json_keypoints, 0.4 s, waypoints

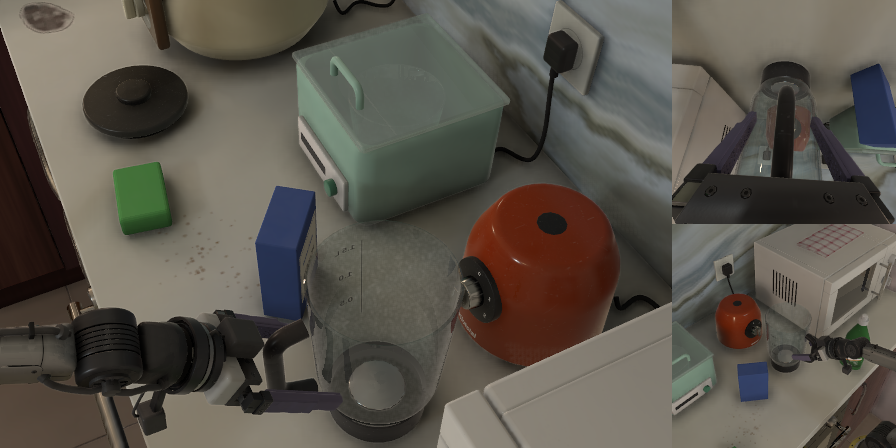R 357 -76 129, 76 -12 -64, 16 99 0, 80. Camera 127 -468 867, 37 55 -75, 83 -56 0
{"arm": {"points": [265.9, -61.8, 205.7, 348.8, -125.7, 128.5, 364.7, -27.0, 128.7]}}

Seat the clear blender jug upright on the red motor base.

{"arm": {"points": [265.5, -61.5, 206.6, 351.8, -103.6, 129.4, 360.7, -48.4, 129.5]}}
